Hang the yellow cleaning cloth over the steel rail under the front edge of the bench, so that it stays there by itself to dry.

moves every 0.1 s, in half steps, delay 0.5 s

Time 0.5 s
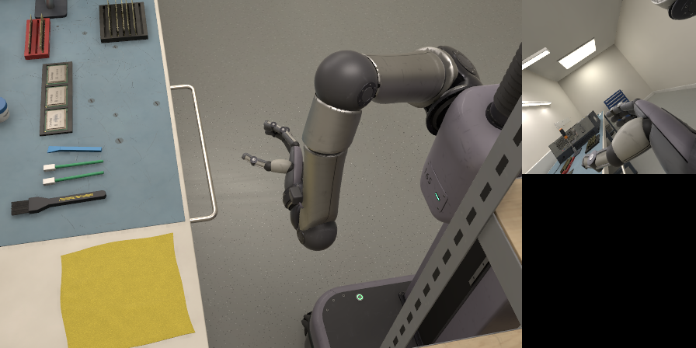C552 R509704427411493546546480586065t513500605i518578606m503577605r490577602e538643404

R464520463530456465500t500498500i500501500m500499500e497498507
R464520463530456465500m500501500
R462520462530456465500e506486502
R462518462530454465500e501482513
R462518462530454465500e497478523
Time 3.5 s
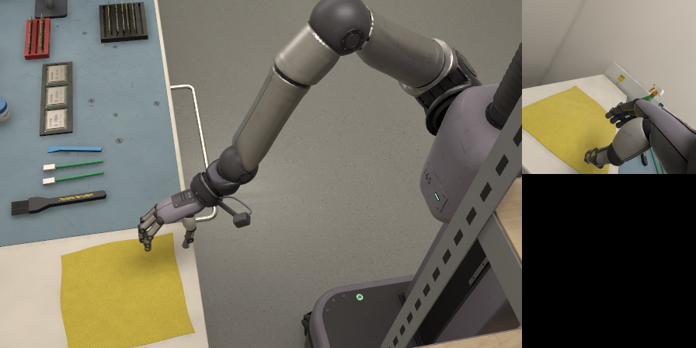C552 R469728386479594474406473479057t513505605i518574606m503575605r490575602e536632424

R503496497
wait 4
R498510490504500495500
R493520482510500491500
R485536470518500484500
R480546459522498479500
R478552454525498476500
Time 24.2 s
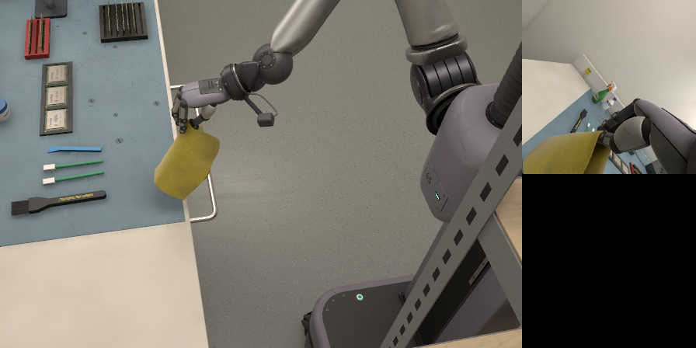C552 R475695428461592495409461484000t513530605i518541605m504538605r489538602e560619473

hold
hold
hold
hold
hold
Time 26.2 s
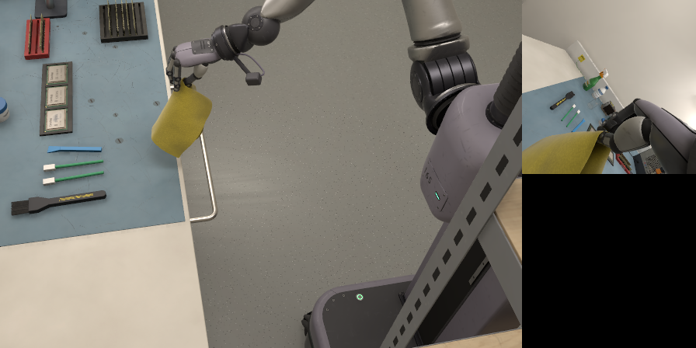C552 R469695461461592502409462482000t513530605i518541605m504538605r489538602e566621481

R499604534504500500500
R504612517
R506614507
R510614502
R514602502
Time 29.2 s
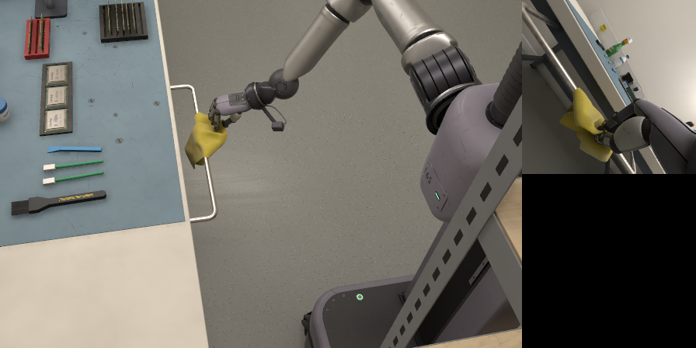C552 R487759488463593508408465482000t513530605i518541605m504538605r489538602e567668507

hold
hold
hold
R501498498t504533483
R503496499t503525489i498489495m500498498r499507502
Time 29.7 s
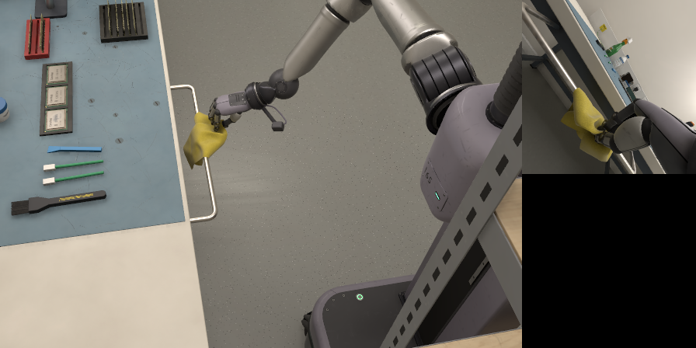C552 R487759488463593508408465482000t513530605i518541605m504538605r489538602e567668507

R505496498t500496501i500516503m498523504r497527505
R505494498t500468501i501538502m499543503r498544502
R505494498t500458499i497546499m500544500r501538499
R504494500t500463497e488482493
R506494500i497517496m501515496r503511497e490482493
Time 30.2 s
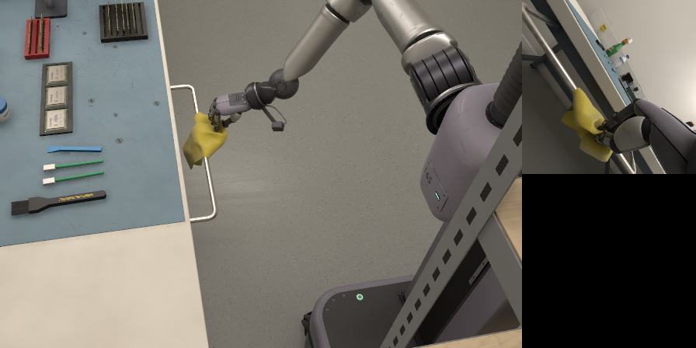C552 R487759488463593508408465482000t513530605i518541605m504538605r489539602e567668507

R506490500t500493498r501507498e492480494
R511476500i499502499
R514460502m500501500r500503499e483436480
R519440506e475408466
R521424513e471390451
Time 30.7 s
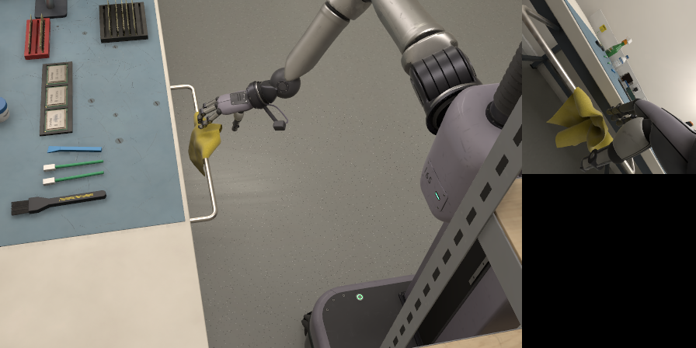C552 R488758488463593508408465482079t513494604i519586605m503585606r489584604e566666506

R518408525e474380439
R513394536e479376426
R507384544e482380414
R505384545e484390409
R503396540e487412417
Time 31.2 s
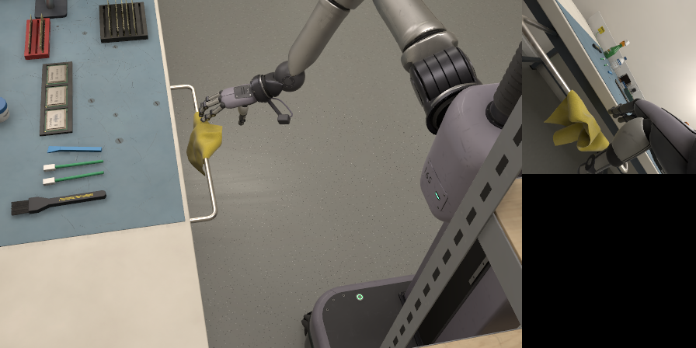C552 R490752489463593508408465482081t513490603i517586605m504590605r489590602e563657503

R503418529e488436432
R501448518e491462455
R501472509e495482476
hold
hold
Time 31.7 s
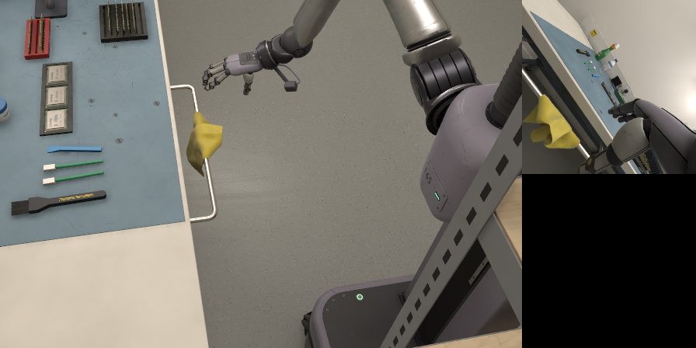C552 R492732496463593508408465481081t513490603i517586605m504590605r490590602e559634490

hold
hold
hold
hold
hold
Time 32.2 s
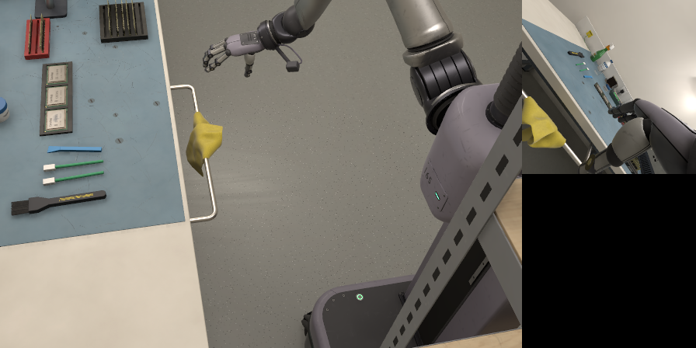C552 R493724499463593508408465482081t513490603i517587605m504590605r490590602e557626481

hold
hold
hold
hold
hold
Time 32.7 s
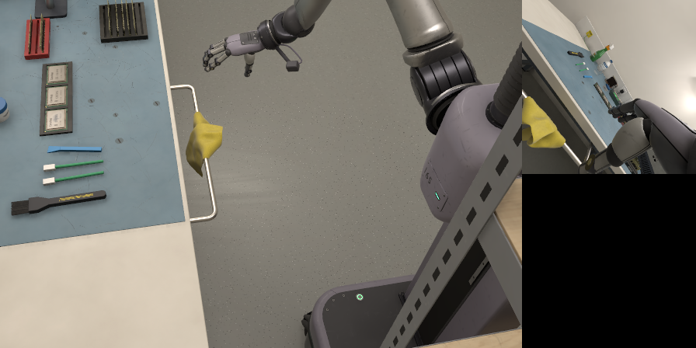C552 R493724499463593508408465482081t513490603i518587605m504590605r490590602e557626481

hold
hold
hold
hold
hold
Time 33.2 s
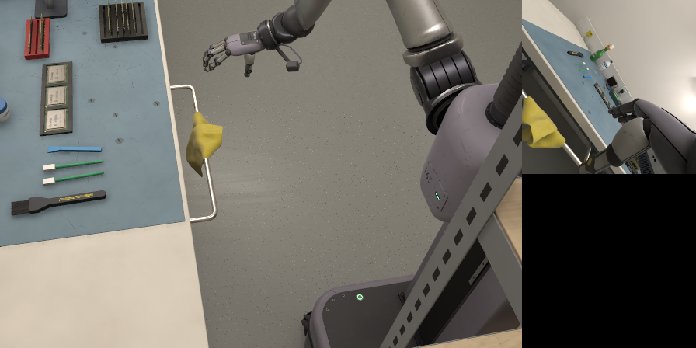C552 R493724499463593508408465482081t513490603i518587605m504590605r490590602e557626481

hold
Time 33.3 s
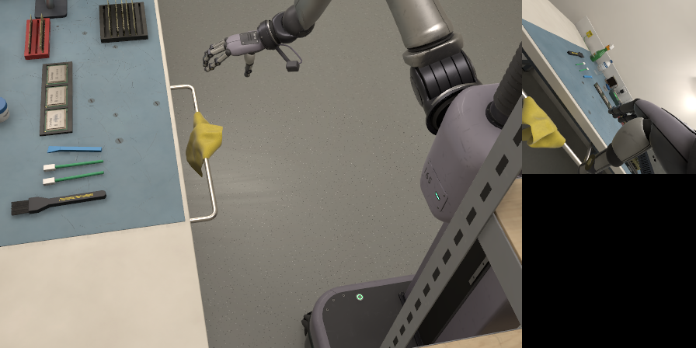C552 R493724499463593508408465482081t513490603i518587605m504590605r490590602e557626481

hold
hold
hold
hold
hold
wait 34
done
